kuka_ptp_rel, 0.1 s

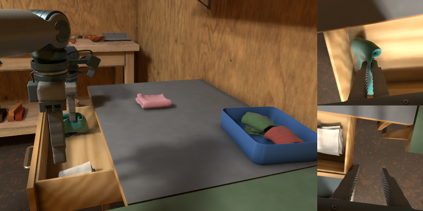R joints 110 62 -105 112 -80 89 49, 539 -373 892, 0 0 -100, -1 -100 0, 50. L joints 87 30 -97 105 83 -90 75, 578 149 753, 0 13 -99, 0 -99 -13, 10. Torso joints 566. Base. Camera 566 -939 1203, 31 88 -35, 95 -32 3

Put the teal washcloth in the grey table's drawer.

L: PTP_REL {A1 -0.29, A2 -1.14, A3 -0.21, A4 -0.33, A5 -0.50, A6 -0.17, A7 0.99}
L: GRIP(7.5)
